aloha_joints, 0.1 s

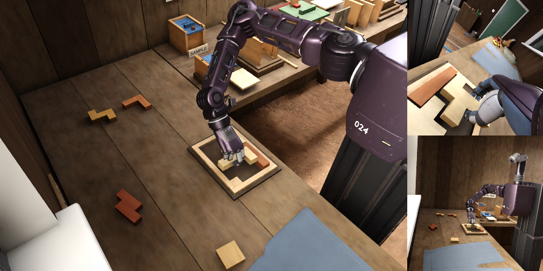R joints 78 89 -112 117 116 -48 -84, 283 -279 60, -2 0 -100, 0 100 0, 22, tips 13 21 104, 20 56 105, 5 56 105, -9 36 47, -18 35 43. Torso joints 704. Base. Camera 707 179 795, -40 -57 -72, -81 58 -1
[1.357, 1.554, -1.962, 2.043, 2.025, -0.831, -1.463, 0.28, 0.013, 0.021, 0.104, 0.020, 0.056, 0.105, 0.005, 0.056, 0.105, -0.009, 0.036, 0.047, -0.018, 0.035, 0.043, 0.704, 0.000, 0.000, 0.000]

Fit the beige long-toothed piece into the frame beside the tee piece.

[1.338, 1.526, -1.972, 2.011, 2.045, -0.829, -1.488, 0.10, 0.014, 0.037, 0.100, 0.019, 0.048, 0.103, 0.005, 0.048, 0.103, -0.009, 0.036, 0.047, -0.018, 0.035, 0.043, 0.704, 0.000, 0.000, 0.000]
